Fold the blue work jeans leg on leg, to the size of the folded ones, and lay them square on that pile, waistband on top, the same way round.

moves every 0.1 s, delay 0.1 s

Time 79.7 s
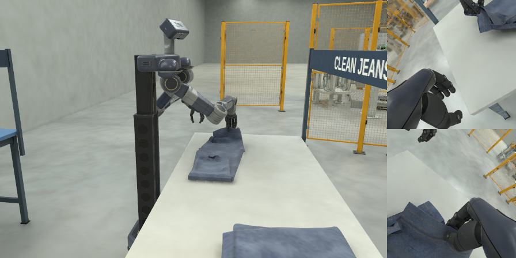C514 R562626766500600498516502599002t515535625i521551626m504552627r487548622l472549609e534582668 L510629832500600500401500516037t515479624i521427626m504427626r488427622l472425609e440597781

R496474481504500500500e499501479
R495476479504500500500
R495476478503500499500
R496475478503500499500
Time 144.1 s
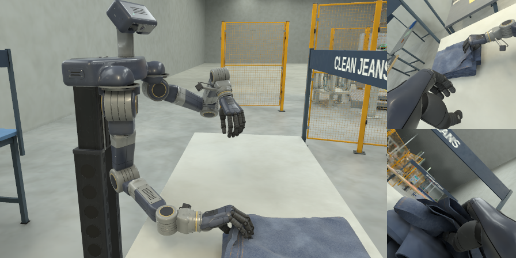C514 R538630460579560487561421501009t517535624i523560627m506559627r487554621l473551609e437611524 L534575547500600500465500594037t515479624i521427626m504427626r488427622l472425609e521566637

hold
hold
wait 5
R498500504501500500500
R496501507503501499500
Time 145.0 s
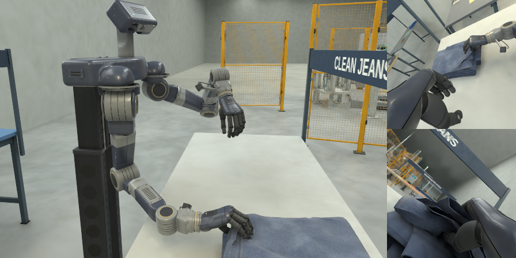C514 R538630460579560487561421499009t516535624i523560627m506559627r487554621l473551609e437611525 L534575547500600500465500594037t515479624i521427626m504427626r488427622l472425609e521566637

R495502508504502499500
R495502508503502500500
R495502507503502500500
R494502507504502500500
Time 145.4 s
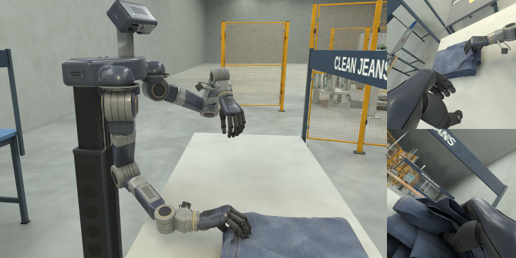C514 R537631463579560487560420494009t516535624i523560627m506560628r487555621l473551609e437609530 L534575547500600500465500594037t515479624i521427626m504427626r488427622l472425609e521566637

hold
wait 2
R499499500500500500500
hold
hold
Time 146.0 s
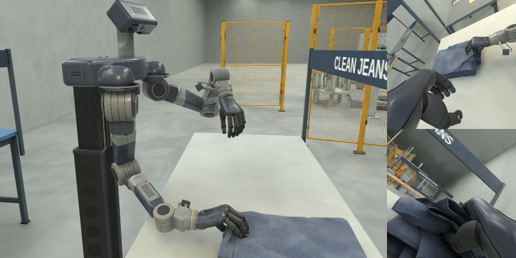C514 R536631464579560487559420491010t516535624i523560627m506560628r487555621l473551609e437609531 L534575547500600500465500594037t515479624i521427626m504427626r488427622l472425609e521566637

R498500501
hold
R498501501501500501500t504537481i497477490m498486493r501499499l499503501
R498501502501499502500t501514494i498494496m498499496r500509501l497512501
R498501503501499503500t499490500i498510499m498512498r500512500l499518501
R498500502501500503500t499484500i498513498m500513498r500516500l500517500
